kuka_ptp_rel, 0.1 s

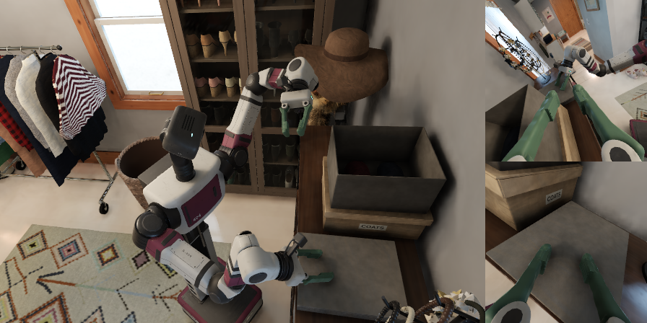R joints 72 8 101 48 -104 1, 598 -2 1410, 49 70 -52, 82 -57 1, 50. L joints 20 136 92 14 66 -76, 374 200 1629, 43 -82 -37, -90 -36 -26, 25. Torso joints 926. Camera 724 -377 2193, -49 50 -71, 77 63 -9

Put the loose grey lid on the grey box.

R: PTP_REL {A1 -0.62, A2 0.66, A3 2.15, A4 1.03, A5 -0.91, A6 1.29}
R: GRIP(50.6)
